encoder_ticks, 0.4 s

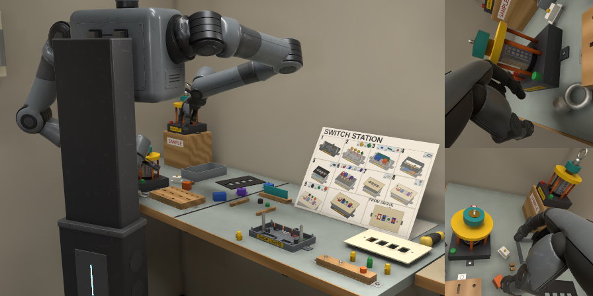R joints 66 48 -89 117 39 -41 71, 478 71 253, -16 20 -97, 80 60 0, 39, tips 17 9 123, 27 84 125, 6 44 75, -13 40 67. L joints -4 39 -64 104 -39 -92 83, 355 237 70, 3 53 -85, -94 -28 -21, 21, tips 17 -20 124, 26 -72 125, 6 -44 75, -13 -40 67. Torso joints 895. Base. Camera -1151 -834 581, 89 41 -21, 42 -91 -1
2797,2592,1040,3379,2488,1581,2852,39,17,9,123,27,84,125,6,44,75,-13,40,67,1997,2490,1323,3231,1602,1006,2991,21,17,-20,124,26,-72,125,6,-44,75,-13,-40,67,895,0,0,2048

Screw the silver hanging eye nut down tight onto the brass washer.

2797,2592,1040,3379,2488,1579,2853,38,17,9,123,27,83,125,6,44,76,-13,40,67,2055,2354,1319,3120,1635,872,2906,21,17,-20,124,26,-72,125,6,-43,75,-13,-40,67,894,0,0,2048
